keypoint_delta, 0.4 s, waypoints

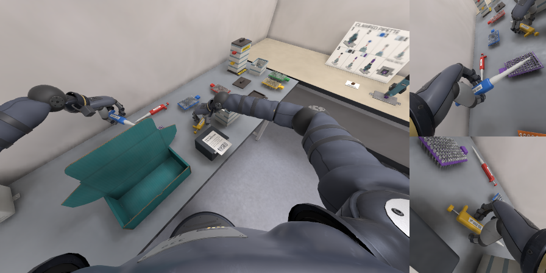R -14 567 516, 6 99 12, -89 0 46, 43, tips 15 17 124, 24 75 126, 6 76 125, -10 40 66, -21 39 60. L -375 432 413, 1 100 8, -40 8 -91, 23, tips 15 -26 124, 24 -63 125, 6 -64 125, -10 -42 56, -22 -42 51. Base. Camera 586, 0 81 59, 100 0 0

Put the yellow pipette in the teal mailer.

R500505500488500507512500494t500506500i500492500m500492500r500500500l500500500 L500500500506498513494500486t502478493i498510497m500510496r500500500l500500500 B500500500
